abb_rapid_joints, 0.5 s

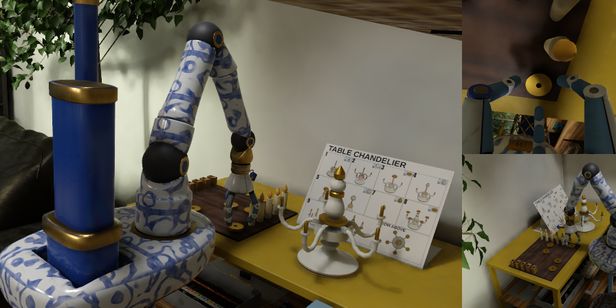R joints -19 23 -17 134 16 24 98, 383 20 52, 0 0 -100, -34 -94 0, 68, tips 0 -42 147, 36 21 147, -36 21 147. Torso joints 508. Base. Camera -631 -772 582, 75 62 -25, 65 -76 7
MoveAbsJ [-19.0,23.3,-17.0,134.1,16.3,24.5,98.3], vmax, fine, tool0;
g_MoveTo 67.8;
Set_thumb [0.0,-41.9,146.6];
Set_index [36.4,20.9,146.8];
Set_middle [-36.2,21.1,146.6];
Set_torso [508.1];
Set_base [0.0,0.0,0.0];

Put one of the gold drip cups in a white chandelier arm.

MoveAbsJ [-16.1,28.0,-13.7,134.1,19.5,19.7,95.4], vmax, fine, tool0;
g_MoveTo 68.1;
Set_index [36.5,21.1,146.7];
Set_middle [-36.2,21.3,146.6];
Set_base [-0.1,0.2,0.0];
